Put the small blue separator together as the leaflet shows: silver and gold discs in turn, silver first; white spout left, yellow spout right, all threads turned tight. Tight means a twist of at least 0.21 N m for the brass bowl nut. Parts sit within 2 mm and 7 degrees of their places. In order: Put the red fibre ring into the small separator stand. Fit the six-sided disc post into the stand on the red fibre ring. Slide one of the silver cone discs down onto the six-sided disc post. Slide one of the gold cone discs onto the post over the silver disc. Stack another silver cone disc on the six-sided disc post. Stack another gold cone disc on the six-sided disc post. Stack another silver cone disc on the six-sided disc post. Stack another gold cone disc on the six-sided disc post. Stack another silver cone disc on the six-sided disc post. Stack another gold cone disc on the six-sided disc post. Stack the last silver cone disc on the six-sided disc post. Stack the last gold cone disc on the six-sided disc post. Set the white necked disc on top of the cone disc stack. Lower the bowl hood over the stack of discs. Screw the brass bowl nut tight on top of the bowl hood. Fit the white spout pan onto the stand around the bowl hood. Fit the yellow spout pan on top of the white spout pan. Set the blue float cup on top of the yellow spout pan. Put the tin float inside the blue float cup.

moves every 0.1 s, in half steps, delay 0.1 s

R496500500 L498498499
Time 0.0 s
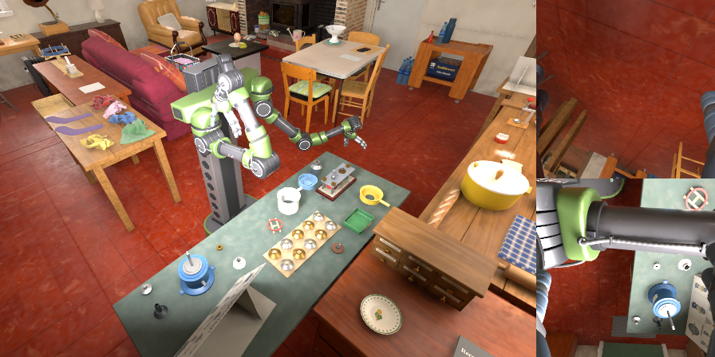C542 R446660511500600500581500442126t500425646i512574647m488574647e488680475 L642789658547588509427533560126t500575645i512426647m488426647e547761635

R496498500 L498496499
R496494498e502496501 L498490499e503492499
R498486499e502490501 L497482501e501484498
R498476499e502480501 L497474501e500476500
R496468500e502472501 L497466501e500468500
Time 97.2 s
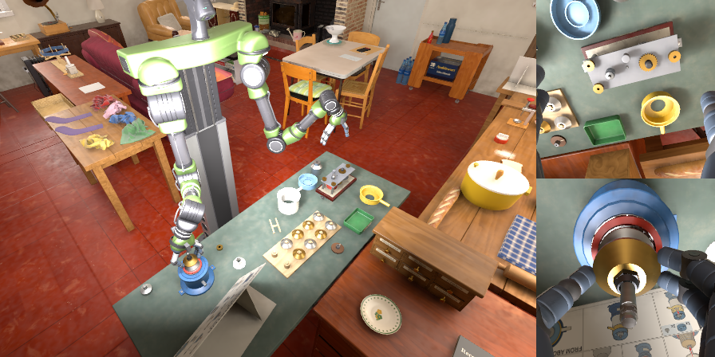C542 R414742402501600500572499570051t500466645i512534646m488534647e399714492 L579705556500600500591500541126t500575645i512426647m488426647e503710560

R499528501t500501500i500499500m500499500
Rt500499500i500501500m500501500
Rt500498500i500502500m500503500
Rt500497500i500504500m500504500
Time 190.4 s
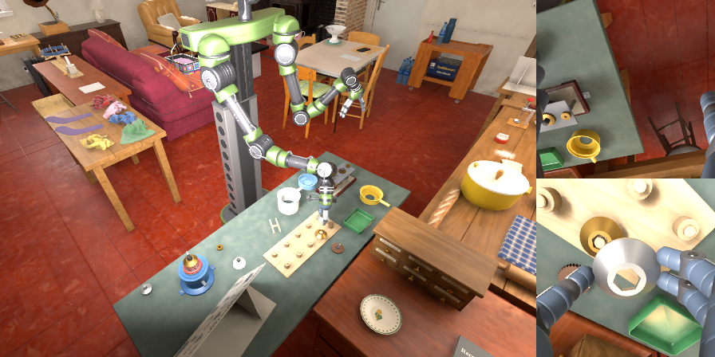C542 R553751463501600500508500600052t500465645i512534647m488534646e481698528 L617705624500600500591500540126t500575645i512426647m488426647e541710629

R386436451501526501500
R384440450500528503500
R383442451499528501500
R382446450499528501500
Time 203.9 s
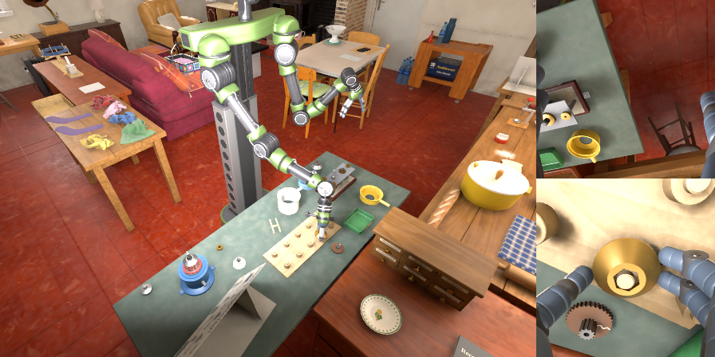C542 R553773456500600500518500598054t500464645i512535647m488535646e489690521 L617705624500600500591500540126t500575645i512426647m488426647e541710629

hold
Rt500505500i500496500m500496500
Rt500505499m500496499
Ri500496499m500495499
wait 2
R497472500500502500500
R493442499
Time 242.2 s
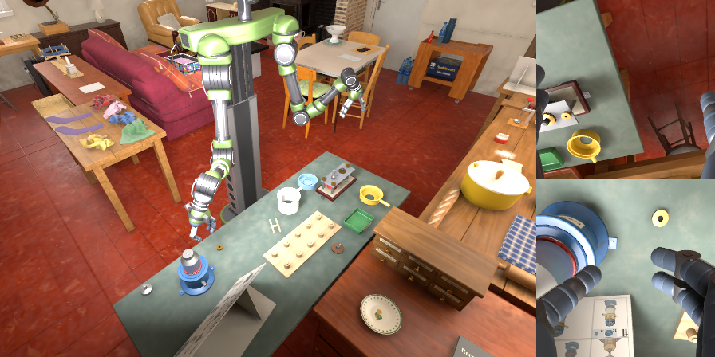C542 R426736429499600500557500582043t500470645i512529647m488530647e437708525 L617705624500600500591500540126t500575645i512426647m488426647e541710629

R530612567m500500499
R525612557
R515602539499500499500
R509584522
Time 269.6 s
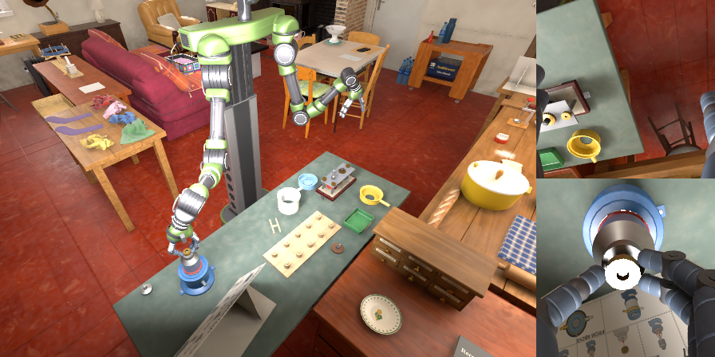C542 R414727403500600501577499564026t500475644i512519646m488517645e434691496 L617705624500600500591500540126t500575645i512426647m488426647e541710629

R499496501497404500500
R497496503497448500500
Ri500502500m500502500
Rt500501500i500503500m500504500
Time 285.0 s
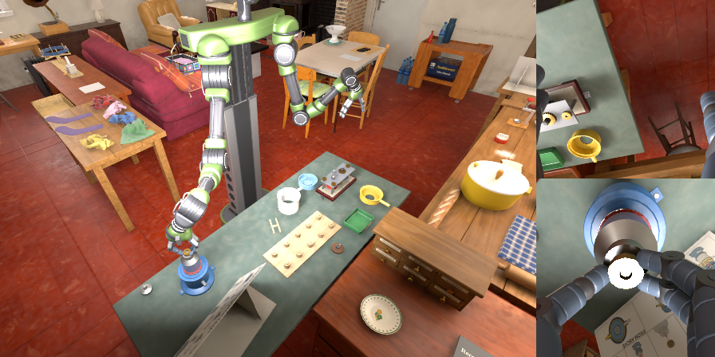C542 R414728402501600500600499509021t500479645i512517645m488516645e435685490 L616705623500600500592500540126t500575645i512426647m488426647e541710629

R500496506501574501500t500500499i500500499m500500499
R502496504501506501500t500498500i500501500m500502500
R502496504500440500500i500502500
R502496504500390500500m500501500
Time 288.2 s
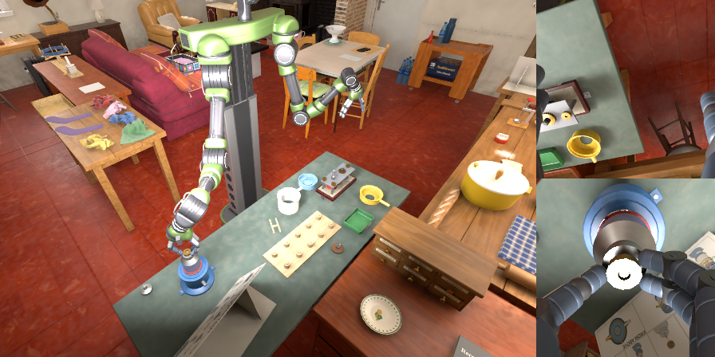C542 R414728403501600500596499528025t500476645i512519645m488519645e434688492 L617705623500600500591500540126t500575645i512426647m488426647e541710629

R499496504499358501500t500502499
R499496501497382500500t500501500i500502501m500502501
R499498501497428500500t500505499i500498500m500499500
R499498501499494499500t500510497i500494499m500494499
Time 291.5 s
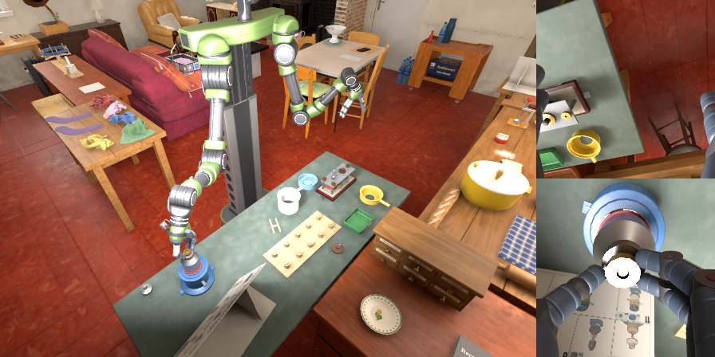C542 R414727403500600500533500594024t500475645i512516646m488516646e430696502 L617705624500600500591500540126t500575645i512426647m488426647e541710629

R500498503499538501500t500505499i500497500m500497500
R500496503500546500500t500513496i500491497m500490497
R500498503500548500500t500521491i500485494m500482493
R500498503500548500500
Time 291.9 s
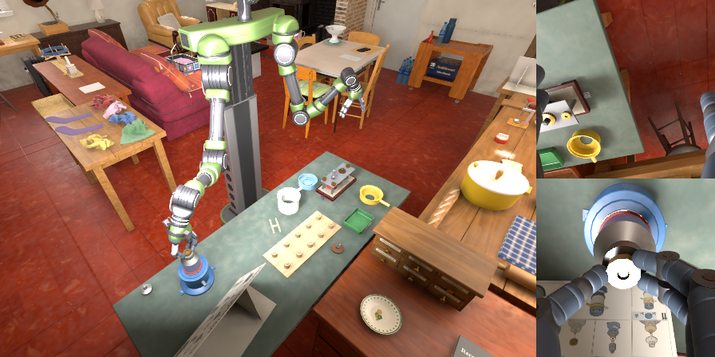C542 R414727403500600500553500585020t500478645i512513645m488516646e432695501 L617705624500600500591500540126t500575645i512426647m488426647e541710629

R500496503500546500500t500521491i500486494m500481492
R500496503500548500500t500520492
R500496503500548500500
R501496501500548503500i500487495
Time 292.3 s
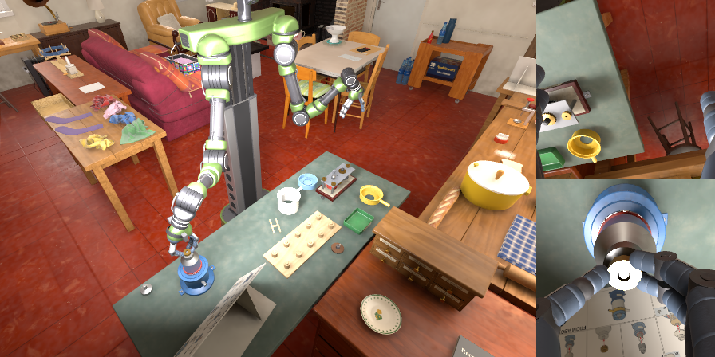C542 R414728403500600500573500568018t500479644i512512645m488516646e433694499 L617705623500600500591500540126t500575645i512426647m488426647e541710629

R501496501500542503500
R501496501499532501500
R500498503500498500500
hold
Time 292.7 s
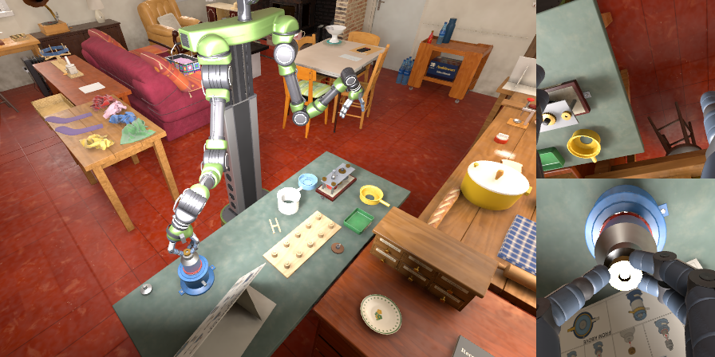C542 R414727403499600500586501551018t500479644i512511645m488516646e434691496 L617705623500600500591500540126t500575645i512426647m488426647e541710629

hold
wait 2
Rt500517494i500489496m500483493
Rt500507498i500496499m500493498
Rt500499500i500501500m500501500
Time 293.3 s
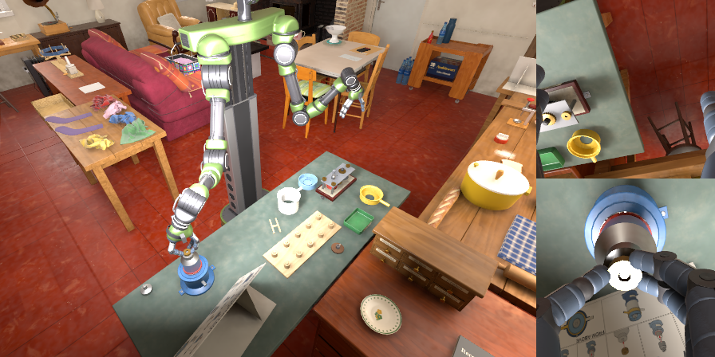C542 R414727403499600500583500556019t500478644i512512646m488516646e434692497 L617705624500600500591500540126t500575645i512426647m488426647e541710629

Rt500498500i500502500m500502500
Rt500497500i500503500m500503500
Rt500497500i500504500m500504500
Rt500492500i500515500m500511500
Rt500493501i500517500
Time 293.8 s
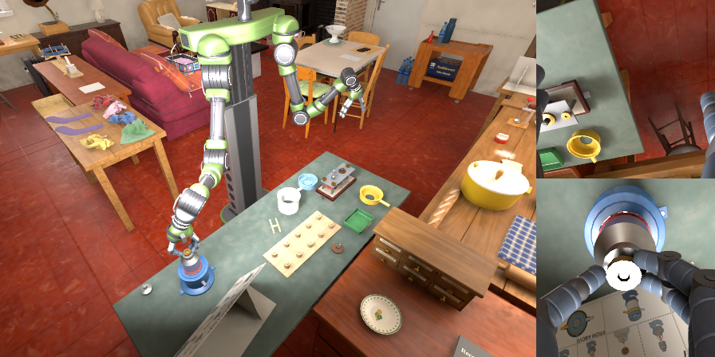C542 R414728403499600500583500556027t500474644i512516646m488520646e434692497 L617705624500600500591500540126t500575645i512426647m488426647e541710629

Rt500497501i500512501m500507500
Ri500504501
hold
hold
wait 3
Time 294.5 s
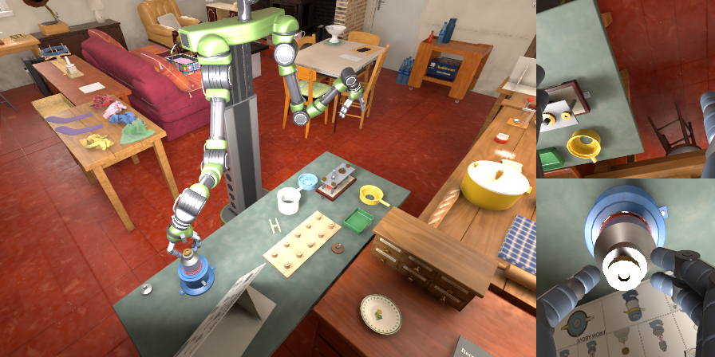C542 R414728403499600500583500556043t500470645i512529647m488529647e434692497 L617705624500600500591500540126t500575645i512426647m488426647e541710629

R499498501
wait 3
R506466508500496500500
R517438519500492500500t500496500i500504500m500505500
R542422543500486500500t500488500i500513500m500513500
R567428569500482500500t500480500i500521500m500521500
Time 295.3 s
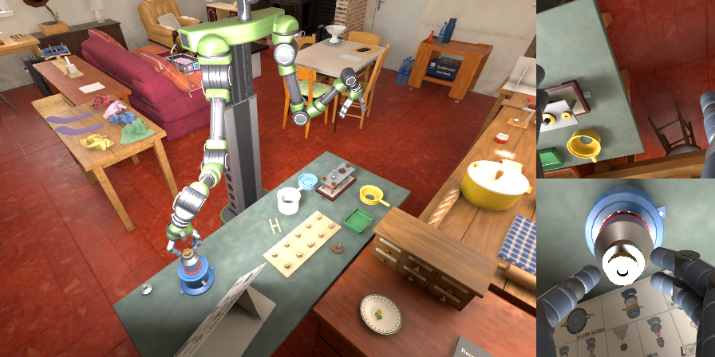C542 R414725403499600500582500557043t500470645i512529647m488529647e434692497 L617705623500600500591500540126t500575645i512426647m488426647e541710629

R584444589500480500500t500475500i500525500m500525500
R594456598500480500500t500473500i500527500m500525500
R597470601501478499500t500475500i500523500m500525500
R598478603501478499500i500514500
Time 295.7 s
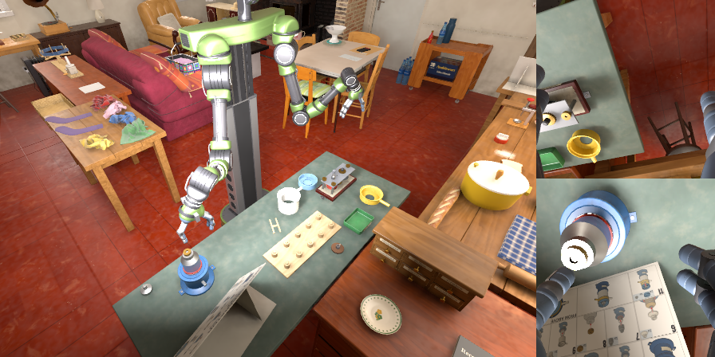C542 R427713416499600499575501566097t500442646i512557648m488556647e439698505 L617705624500600500591500540126t500575645i512426647m488426647e541710629

R598484603501478499500t500491499i500509499m500510499
R600490604501478499500
R601494603501478499500t500499500m500501500
R601498603501478499500
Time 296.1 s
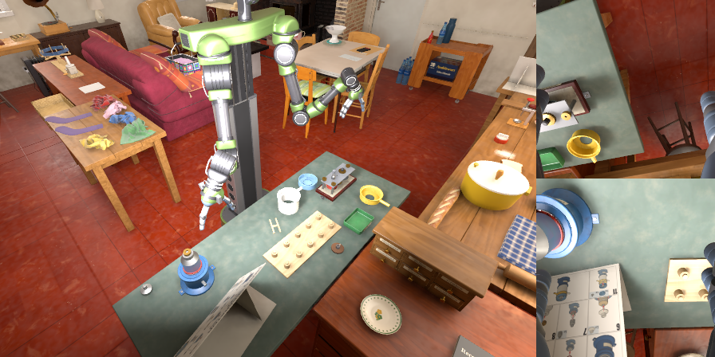C542 R443710433499600499566501575126t500425645i512573647m488574647e444704516 L617705624500600500591500540126t500575645i512426647m488426647e541710629

R600500601501478499500
R598504603501478499500
R598506603501478499500
R598510603503478500500
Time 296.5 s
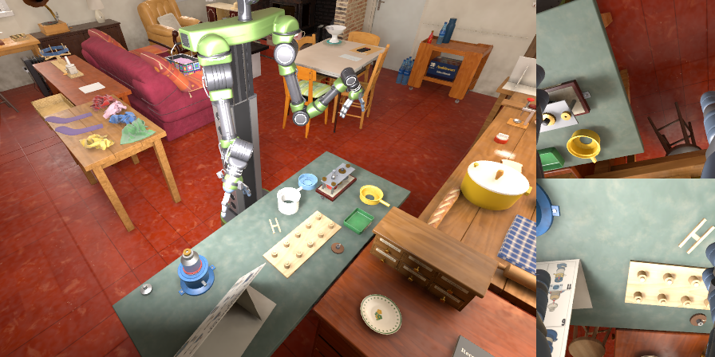C542 R460710450500600499556501583126t500425646i512574647m488574647e448709528 L617705624500600500591500540126t500575645i512426647m488426647e541710629

R597514601503480500500
R597518601501480499500
R597522601501478499500
R597526598501478499500
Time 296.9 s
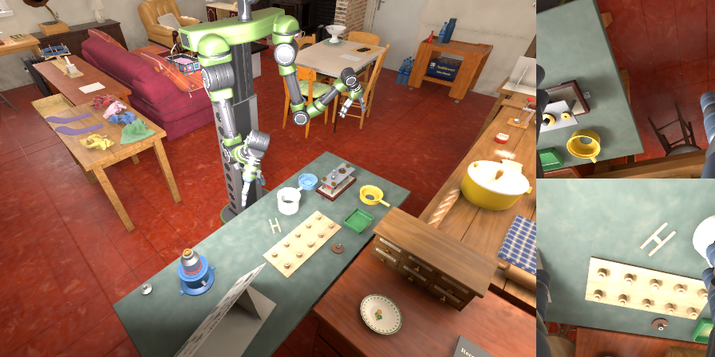C542 R475712465499600500547501588126t500425646i512574647m488574647e449711539 L617705624500600500591500540126t500575645i512426647m488426647e541710629

R595532597501478499500
R594536598501478499500
R593544597501478499500
R590552594501478499500
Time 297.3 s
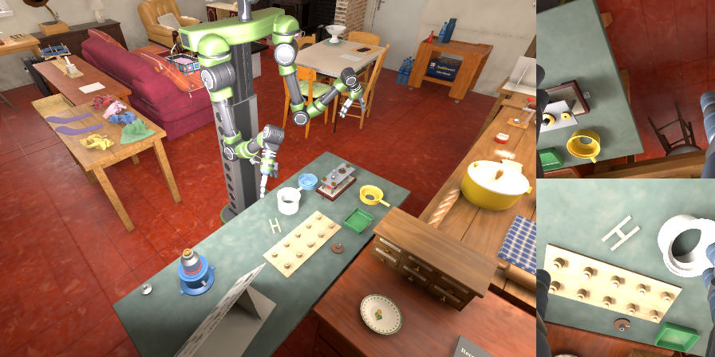C542 R494717484500600499534501594126t500425646i512574647m488574647e449713547 L617705624500600500591500540126t500575645i512426647m488426647e541710629

R587562589501478499500
R581574583501478499500
R569590572501478499500
R556604560501480499500
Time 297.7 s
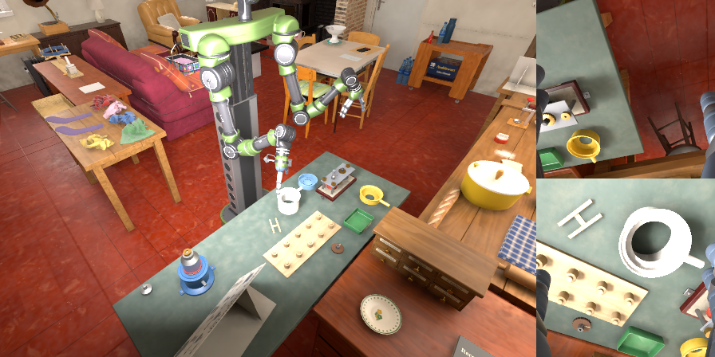C542 R507725497499600500523501597126t500425646i512574647m488574647e447713552 L617705624500600500591500540126t500575645i512426647m488426647e541710629

R535604539501482499500
R519592521500486497500
R504560507500490497500
hold
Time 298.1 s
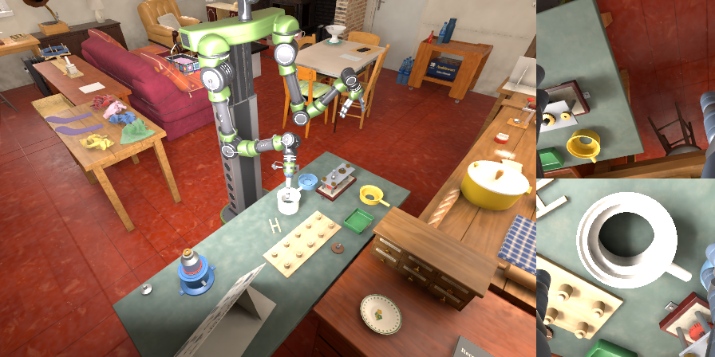C542 R517744507499600500511500599126t500425646i512574647m488574647e442714555 L617705624500600500591500540126t500575645i512426647m488426647e541710629

R497508500
hold
hold
hold
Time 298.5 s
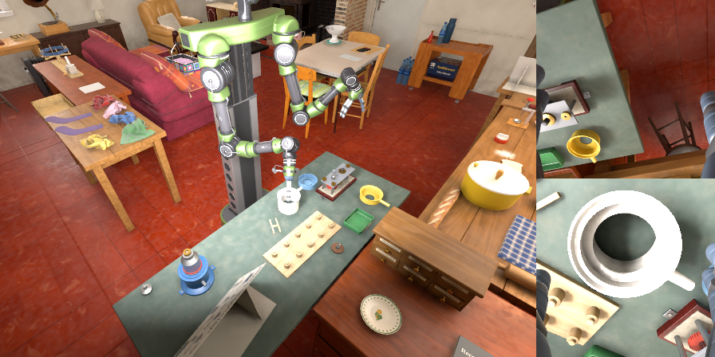C542 R517748507500600500508500600126t500425646i512574647m488574647e441714556 L617705624500600500591500540126t500575645i512426647m488426647e541710629

hold
hold
R497500497
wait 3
R497524500500494500500
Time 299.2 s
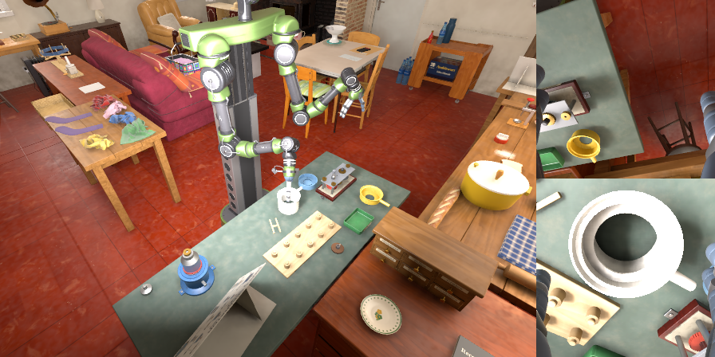C542 R517748507500600500508500600126t500425646i512574647m488574647e441714556 L617705624500600500591500540126t500575645i512426647m488426647e541710629

R499548499500490500500
R497562500500490500500
R497558500
R497538500
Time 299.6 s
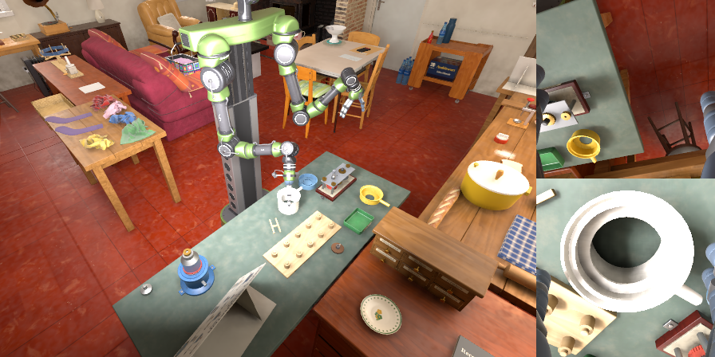C542 R517754507500600500504500600126t500425646i512574647m488574647e439714557 L617705624500600500591500540126t500575645i512426647m488426647e541710629

R497520500
hold
hold
hold
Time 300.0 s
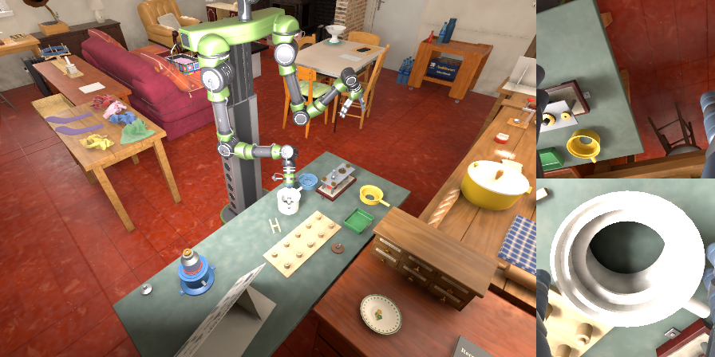C542 R517759506500600500503500600126t500425646i512574647m488574647e438714557 L617705624500600500591500540126t500575645i512426647m488426647e541710629

Rt500504500i500496500m500496500
Rt500510500i500491500m500491500
Rt500504501i500498501m500497501
Rt500501499i500501499m500499499
Rt500502501i500497501m500499501
Rt500508502i500492501m500494501
Rt500513503i500489502m500490502
Rt500513503
Rm500491502
Ri500490502
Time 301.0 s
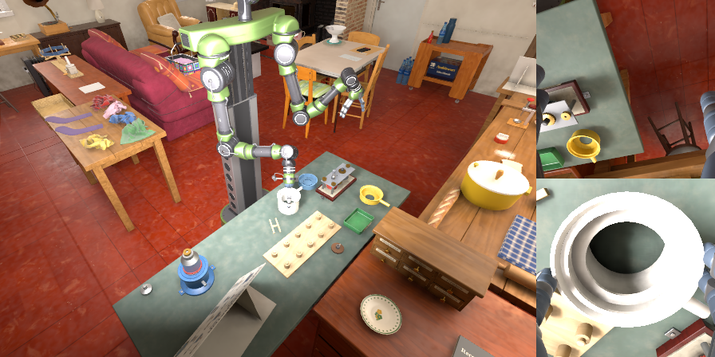C542 R517759507500600499503501600117t500433646i512567647m488567647e438714557 L617705624500600500591500540126t500575645i512426647m488426647e541710629

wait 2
R494472494
R488444486
R477416467
R464404448
R453402433501500501500
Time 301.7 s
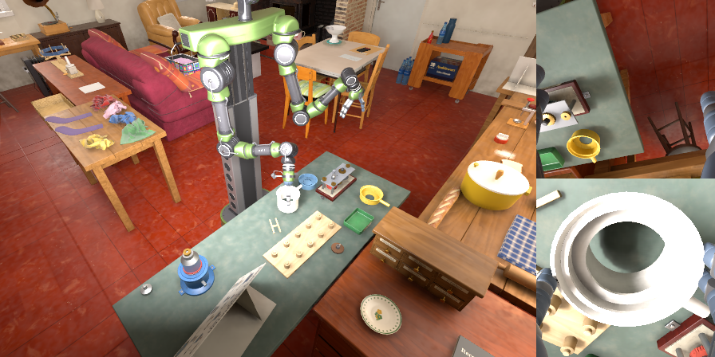C542 R516752504500600500503500600117t500433646i512566647m488567647e439714557 L617705624500600500591500540126t500575645i512426647m488426647e541710629

R449406429
R453418433
R461434446
R472458465
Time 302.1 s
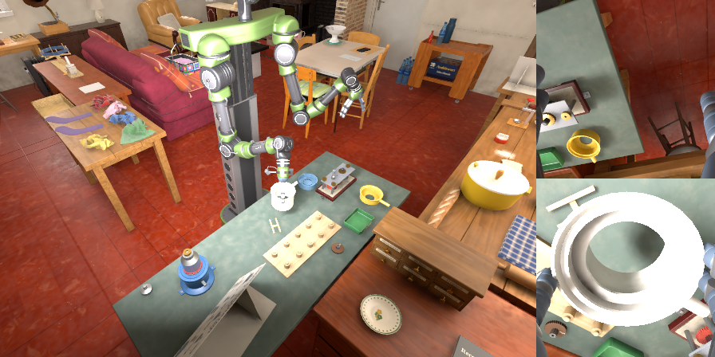C542 R508737493500600501503499600117t500433646i512566647m488567647e442714554 L617705624500600500591500540126t500575645i512426647m488426647e541710629

hold
hold
hold
hold
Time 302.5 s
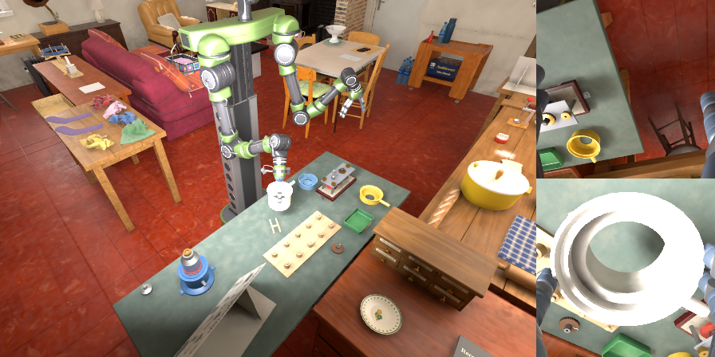C542 R505731489500600500503500600117t500433646i512566647m488567647e443713553 L617705624500600500591500540126t500575645i512426647m488426647e541710629

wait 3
R499498501
hold
hold
B500498500
B499490500
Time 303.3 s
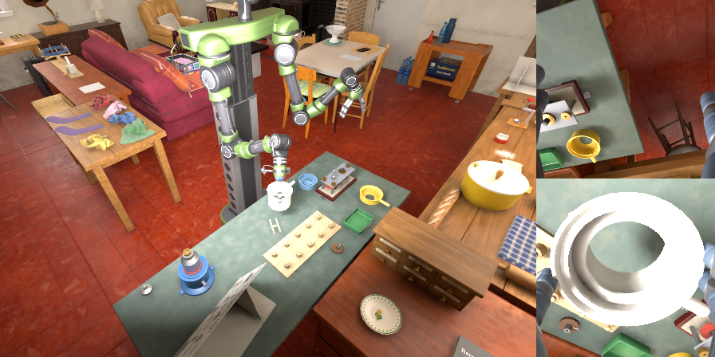C542 R505731489500600500503500600117t500433646i512566647m488567647e444713553 L617705624500600500591500540126t500575645i512426647m488426647e541710629

B498479500
R494500497 B496467500
B495457500
B494448501
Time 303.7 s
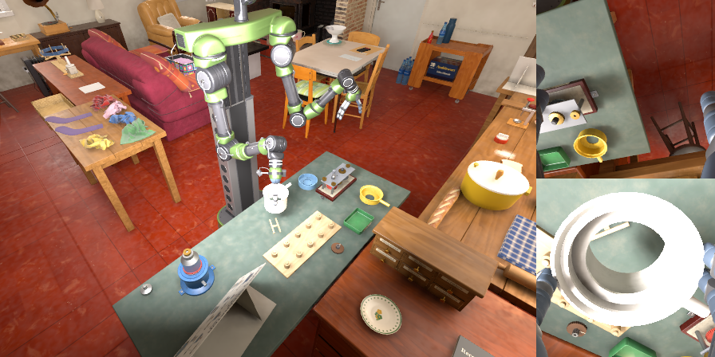C542 R498731483499600500503500600117t500433646i512566647m488567647e438713548 L610705618500600500591500540126t500575645i512426647m488426647e535710624

B494441501
B493436501
B493433500
B492431500
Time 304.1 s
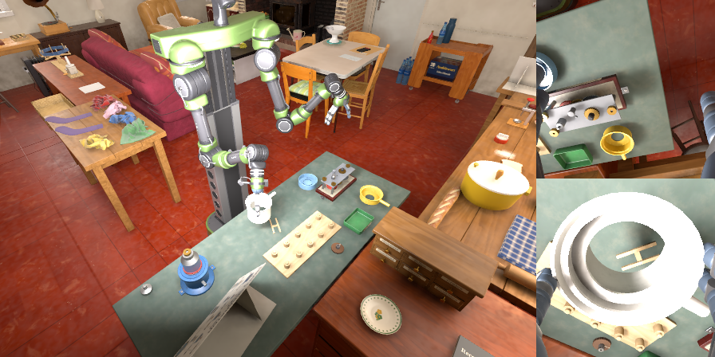C542 R480732470500600500503500600117t500433646i512566647m488567647e419713534 L592705605500600500591500541126t500575645i512426647m488426647e516710610

B493431500
B493432501
B493436501
B493442501
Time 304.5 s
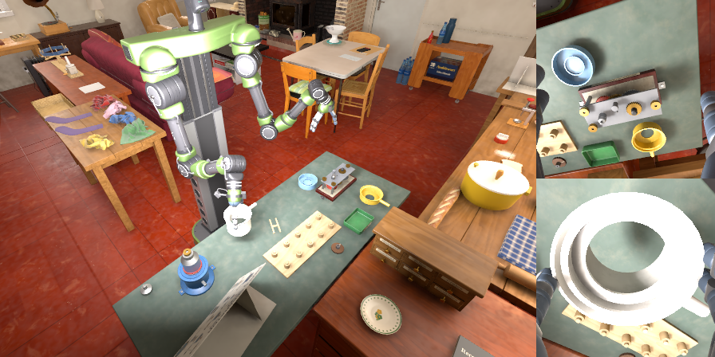C542 R455732450500600500503500600117t500433646i512566647m488567647e396713516 L566705585500600500591500541126t500575645i512426647m488426647e494710592

B495450500
B496459500
B497469500
B497480500
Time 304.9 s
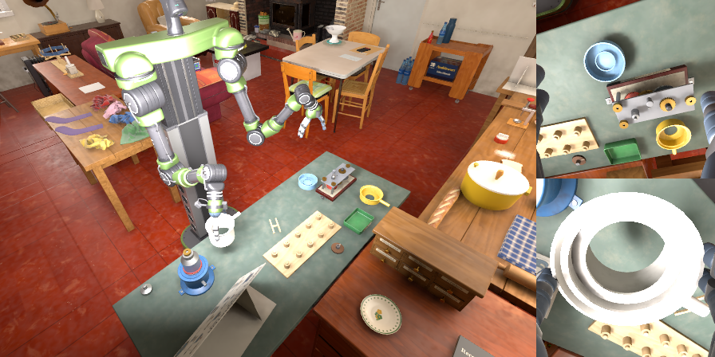C542 R440732438500600500503500600117t500433646i512566647m488567647e379713502 L551704574501600500591500541126t500575645i512426647m488426647e477710579

B499491500
hold
hold
hold
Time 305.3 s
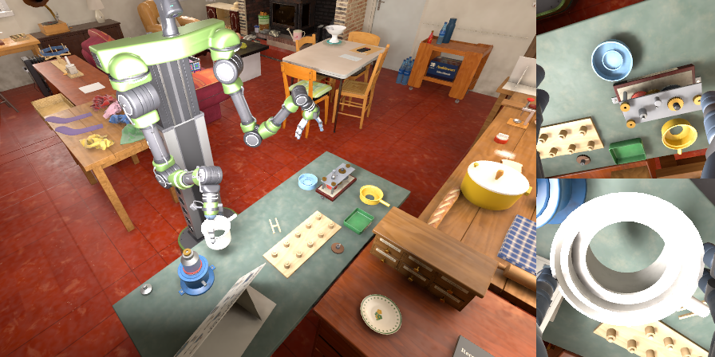C542 R437732435500600500503500600117t500433646i512566647m488567647e375713499 L548705571500600500591500541126t500575645i512426647m488426647e472710576

hold
hold
R497470486
R502440472
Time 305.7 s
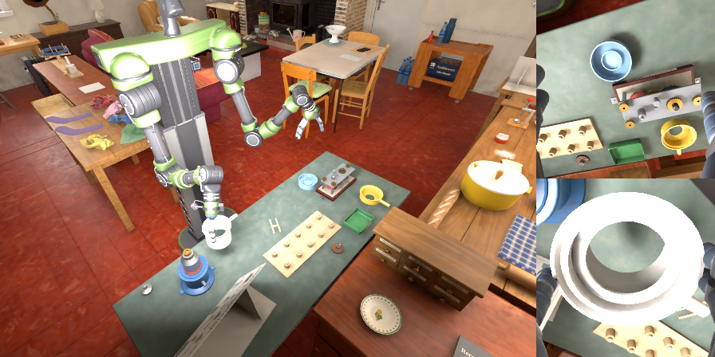C542 R437732435500600500503500600117t500433646i512566647m488567647e375713499 L548705571500600500591500541126t500575645i512426647m488426647e473710576

R509408450
R512396436500502500500
R511392422
R510392415
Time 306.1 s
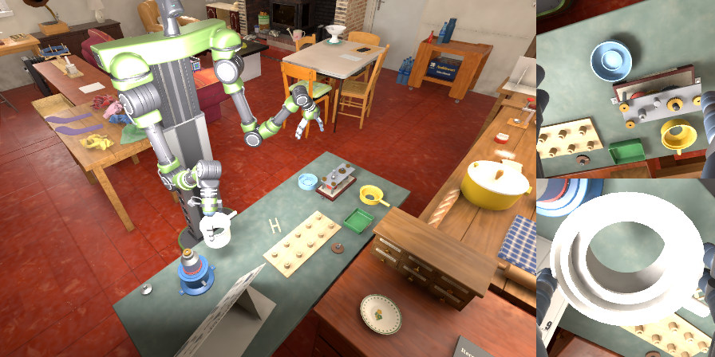C542 R438717427500600500503500600117t500433646i512566647m488567647e383712492 L548705571500600500591500541126t500575645i512426647m488426647e472710576

R510394409
R508396408
R507398407
R506398405499502499500
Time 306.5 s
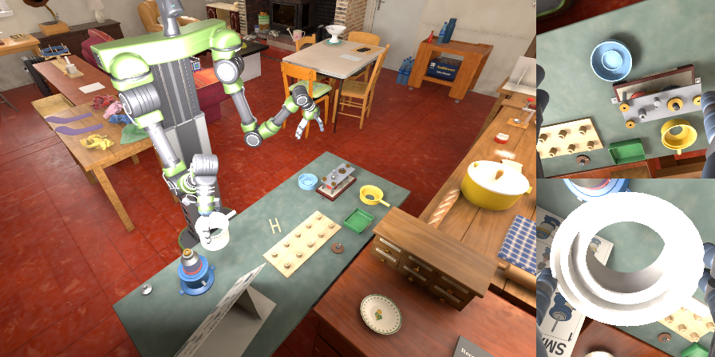C542 R440702414500600501504499600117t500433646i512566647m488567647e397705476 L548705571500600500591500541126t500575645i512426647m488426647e472710576

R504400404
R500402402t500511502i500489503
R494406400
R484412401500502500500
